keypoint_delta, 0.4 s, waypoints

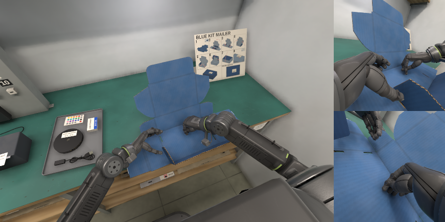R 90 587 366, -13 99 7, -76 -15 63, 0, tips 12 55 97, 18 34 101, 4 37 101, -10 39 101, -23 43 92. L -28 537 290, 86 50 11, 3 17 -99, 73, tips 13 3 104, 18 -82 105, 4 -82 105, -10 -82 102, -24 -83 89. Base. Head -20 50. Camera 1399, 0 77 64, 100 0 0

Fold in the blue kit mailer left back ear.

R500508499501500498501500498t505518484i497486491m500495498r500498499 L396507506498495494495518487t500500500i500500500m500500500r500500500l500500500 B500500500
